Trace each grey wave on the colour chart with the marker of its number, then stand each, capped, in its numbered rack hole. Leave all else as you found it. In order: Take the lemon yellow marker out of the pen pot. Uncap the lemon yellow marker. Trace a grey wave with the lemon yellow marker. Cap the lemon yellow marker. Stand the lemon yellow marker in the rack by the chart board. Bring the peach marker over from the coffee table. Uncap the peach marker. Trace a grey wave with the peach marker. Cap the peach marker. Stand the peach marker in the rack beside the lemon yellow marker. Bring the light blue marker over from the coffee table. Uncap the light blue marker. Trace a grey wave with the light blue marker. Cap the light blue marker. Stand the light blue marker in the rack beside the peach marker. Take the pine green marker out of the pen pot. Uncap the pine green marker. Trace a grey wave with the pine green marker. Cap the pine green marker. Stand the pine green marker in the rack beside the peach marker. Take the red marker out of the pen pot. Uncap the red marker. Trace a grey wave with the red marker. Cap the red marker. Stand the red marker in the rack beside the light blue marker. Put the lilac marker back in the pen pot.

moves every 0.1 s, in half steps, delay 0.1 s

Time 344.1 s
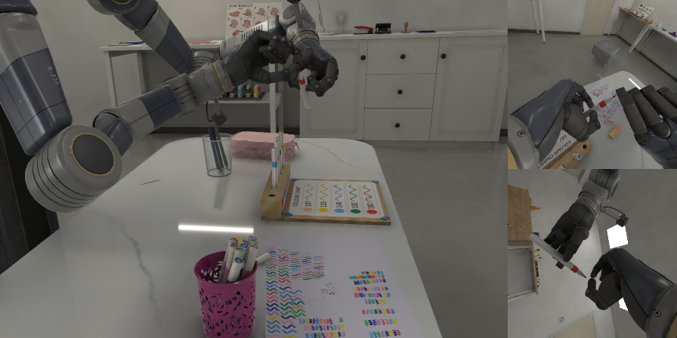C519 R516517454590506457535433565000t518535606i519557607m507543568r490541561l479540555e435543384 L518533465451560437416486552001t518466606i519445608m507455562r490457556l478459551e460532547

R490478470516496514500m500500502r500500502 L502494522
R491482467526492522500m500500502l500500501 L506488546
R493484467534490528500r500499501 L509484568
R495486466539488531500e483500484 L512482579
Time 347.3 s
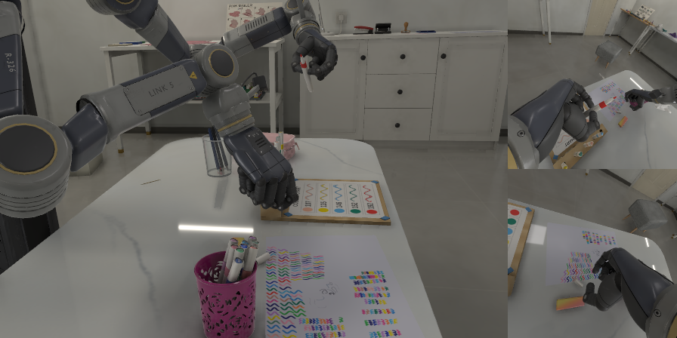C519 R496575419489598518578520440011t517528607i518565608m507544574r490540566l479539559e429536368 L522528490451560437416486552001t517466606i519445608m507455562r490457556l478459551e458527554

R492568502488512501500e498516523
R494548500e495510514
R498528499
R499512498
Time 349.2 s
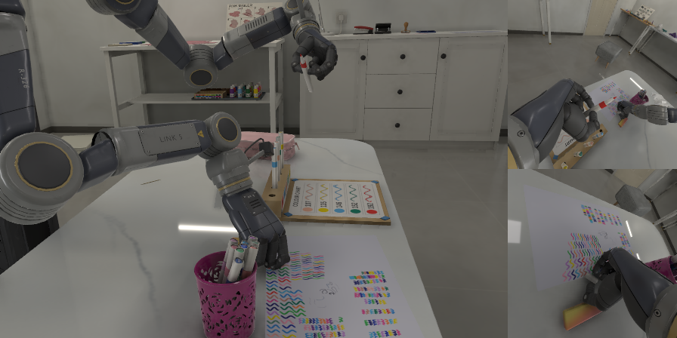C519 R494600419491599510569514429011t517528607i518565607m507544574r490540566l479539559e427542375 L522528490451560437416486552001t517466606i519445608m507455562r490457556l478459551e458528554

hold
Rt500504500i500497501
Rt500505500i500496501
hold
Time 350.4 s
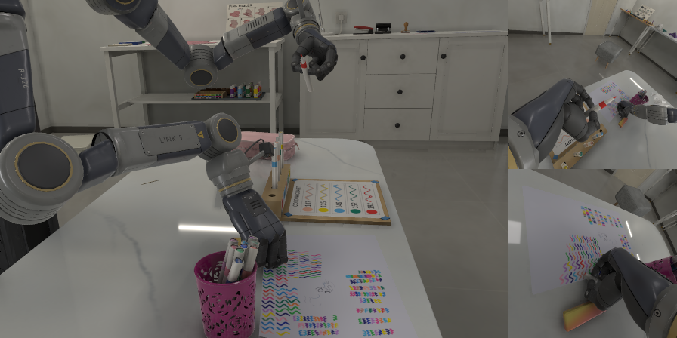C519 R495601419491599510569513429001t518535606i519557607m507544573r490540565l479539559e427542375 L522528490451560437416486552001t517466606i519445608m507455562r490457556l478459551e458528554

Rm500500497r500500497l501501497
R496504501i501493497m500500497r500500497
Rm500500497r500500497l500500498
Rm500500497r500500497l500500498
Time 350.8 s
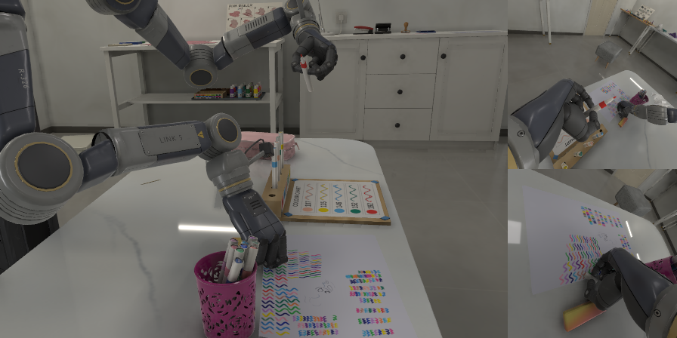C519 R495601419491599510569513429000t518535606i519557607m507544569r490540561l479540555e427542375 L522528490451560437416486552001t517466606i519445608m507455562r490457556l478459551e458528554

hold
R496498501m500500497r500501498l500501498
R497490503501498502500
R502478506501484502500e511486487
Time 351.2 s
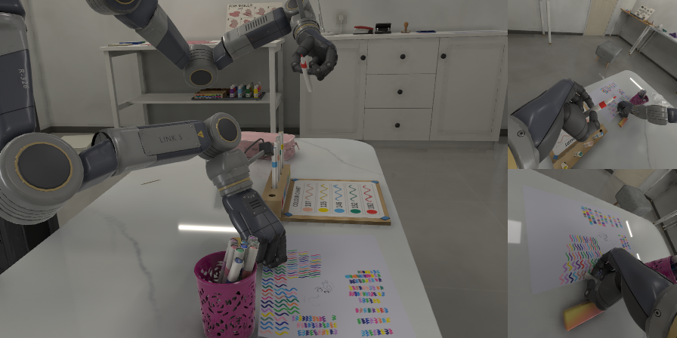C519 R494601419491599510569514429000t518535606i519557607m507544566r491540558l479540553e427542375 L522528490451560437416486552001t517466606i519445608m507455562r490457556l478459551e458528554

R508466508500470500500t500508496i501492496m500501498r499501499l500501499e516478475
R515466509500458500500e515476471
R518474512500450500500e515474471
R520486513500446500500r500501499e515472471
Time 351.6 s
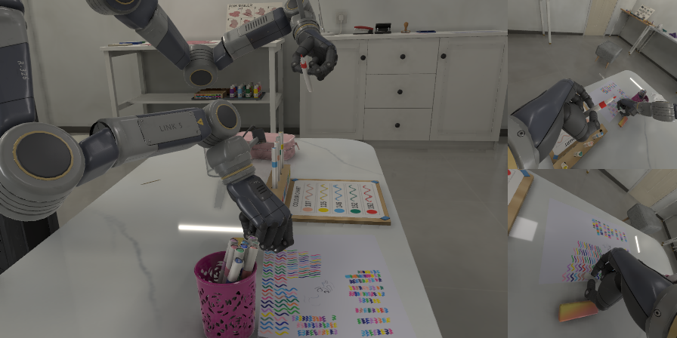C519 R497594421488599507585514449000t518535606i518556608m507545563r490541557l478542551e429539371 L522528490451560437416486552001t517466606i519445608m507455562r490457556l478459551e458528554

R520494513500446500500e516472473
R520498513502446499500e516470475
R520498513502446499500e517468477
R518500514500446500500e520468480
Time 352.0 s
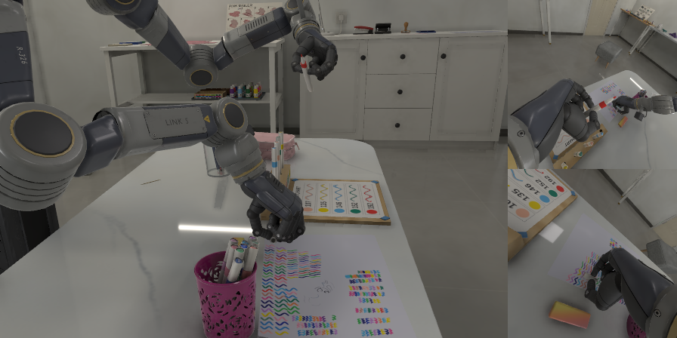C519 R501593424486599502598515487000t518535606i518556608m507545563r490542556l478542551e433532365 L522528490451560437416486552001t517466606i519445608m507455562r490457556l478459551e458528554

R518500514500446500500e525466483
R518498514502446499500e528464487
R518498514502446499500e530462490
R518500514500446500500e534462495
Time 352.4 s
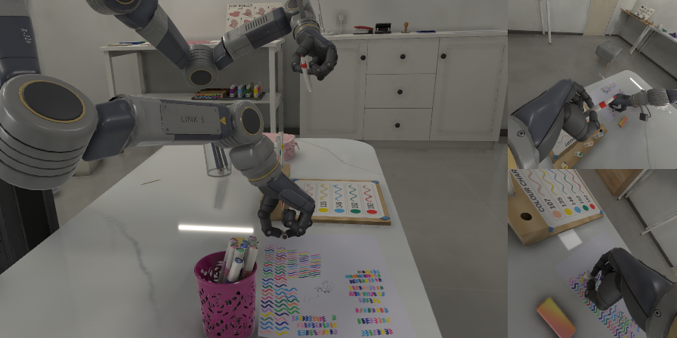C519 R506593427486599496595515528000t518535606i518556608m507545563r490542556l478542551e438524361 L522528490451560437416486552001t517466606i519445608m507455562r490457556l478459551e458528554

R518500514500446500500e537462501
R518498514502446499500
R518498512502444499500
R518498512499444498500
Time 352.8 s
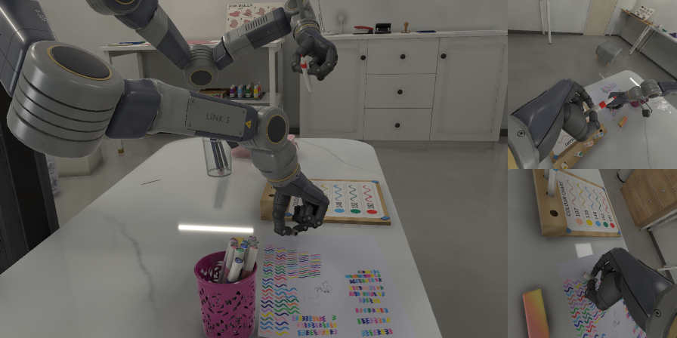C519 R510593430488599491579515560000t518535606i518556608m507545563r490542556l478542551e446516361 L522528490451560437416486552001t517466606i519445608m507455562r490457556l478459551e458528555

R518498514499446498500
R518498514500446500500
R518500514502444499500
R516504514502444499500
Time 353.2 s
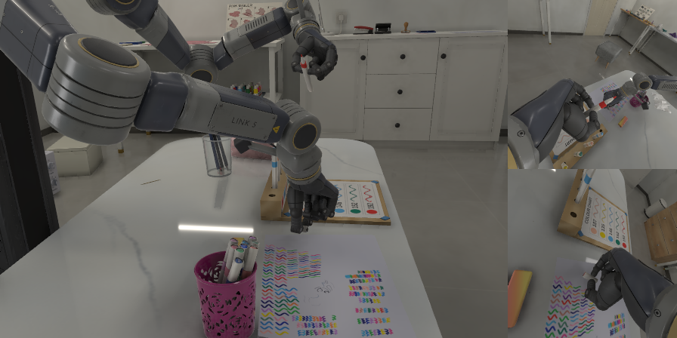C519 R515593433494599487543515589000t518535606i518556608m507545563r490542556l478542551e452515367 L522528490451560437416486552001t517466606i519445608m507455562r490457556l478459551e458528555

R516508512500446500500e534500553
R516520512500448500500
R515530511499454498500
R508530508499468498500
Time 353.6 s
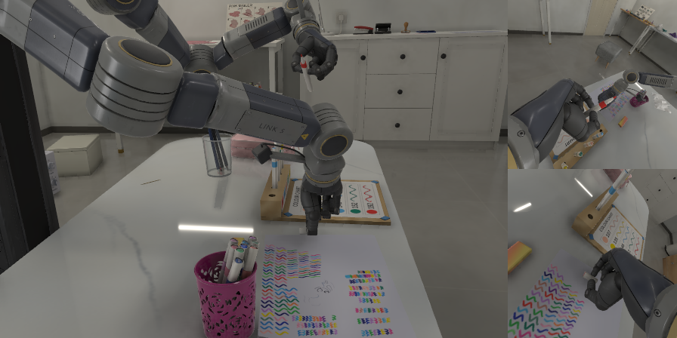C519 R519597436499599486505514599000t518535606i518556608m507545563r490542556l478542551e459516378 L522528490451560437416486552001t517466606i519445608m507455562r490457556l478459551e458527554

R503522503499484498500
R499516498
R499510498
R499508496500500500500
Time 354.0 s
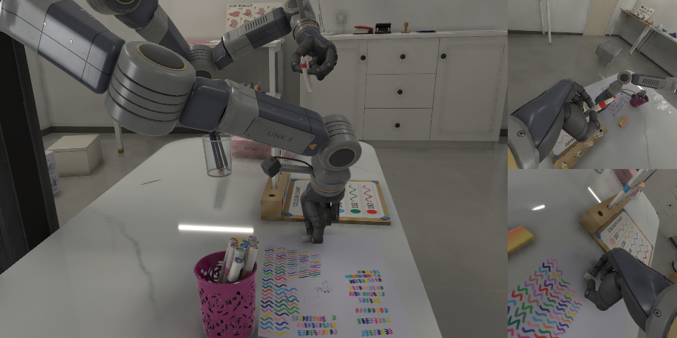C519 R520601437501599486494514599001t518535606i519556607m507545563r490542556l478542551e461518386 L522528490451560437416486552001t517466606i519445608m507455562r490457556l478459551e458528554

hold
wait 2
Ri501493497r500501500
Rt500505497i501497498m500500502r500500501l500499501
Rt500499499i500504500m500499507r500499504l501497503
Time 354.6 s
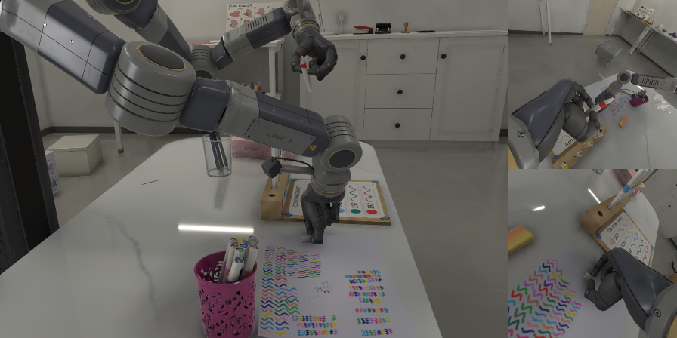C519 R520601437501599487493513599001t518535606i519556607m507545563r490542556l478542551e462518387 L522528490451560437416486552001t517466606i519445608m507455562r490457556l478459551e458528554

Rt499495500i499508501m500499507r500498508l501498507
Rt499494501i498509502m499500506r500499505
Rt499495501i498510503m499500506l500500504
Rt500498500i498510503m500500502r500500502l500500502
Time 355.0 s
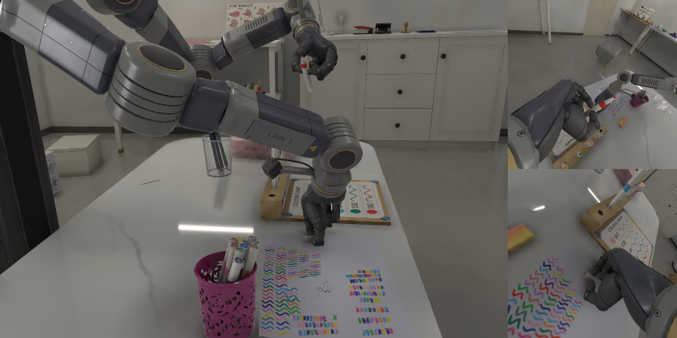C519 R521601436501599487493513599004t518532606i519558605m507544569r490540562l479539556e462518387 L522528490451560437416486552001t517466606i519445608m507455562r490457556l478459551e458528554

Ri498509504m500500502
R496504499i498510504m500500501r500500502
R496492499i498510504r500500502
R498478499i498509504
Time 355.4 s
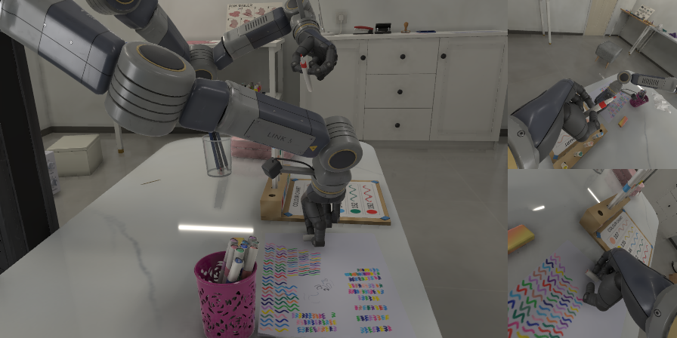C519 R521601436501599487493513599011t517528606i518564606m506544573r490540565l479539559e461518387 L522528490451560437416486552001t517466606i519445608m507455562r490457556l478459551e458528554

R499458498
R498442499i501496499e506472474
R498444499i501494498e507470478
R498456501i501494498
